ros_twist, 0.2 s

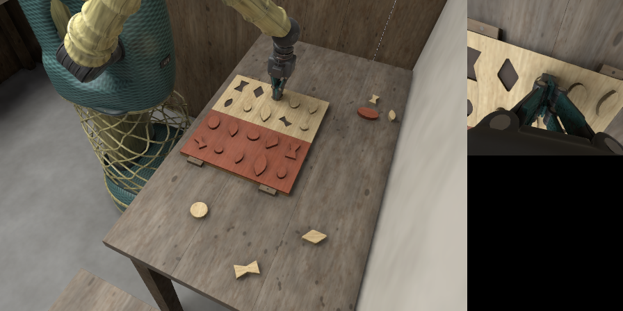R 609 88 43, 0 0 -100, 100 5 0, 0. Base. Camera 906 -813 852, -29 55 -78, 88 47 0

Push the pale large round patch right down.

twist: {linear: {x: 0.000, y: 0.000, z: 0.017}, angular: {x: 0.00, y: 0.00, z: 0.00}}
gripper: {position: 0.000}
cmd_vel: {linear: {x: 0.000, y: 0.000}, angular: {z: 0.00}}
